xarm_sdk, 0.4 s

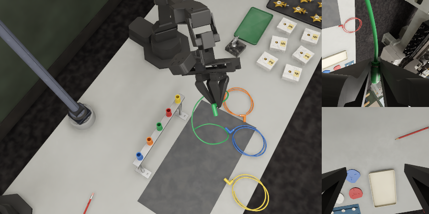R 301 -465 1171, 0 7 -100, -4 100 7, 66. L 478 177 1302, 62 -47 -63, 77 20 60, 9. Camera 610 -121 1968, -32 28 -91, 78 63 -7
right.set_servo_cartesian([300.6, -465.4, 1170.7, 175.7, -0.1, -177.5])
right.set_gripper_position(850)
left.set_servo_cartesian([478.1, 176.6, 1302.0, 136.1, 29.4, 79.5])
left.set_gripper_position(111)

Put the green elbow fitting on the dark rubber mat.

right.set_servo_cartesian([300.6, -465.3, 1170.8, 175.7, -0.1, -177.5])
left.set_servo_cartesian([469.7, 175.3, 1189.6, 159.6, 17.1, 88.1])
left.set_gripper_position(0)
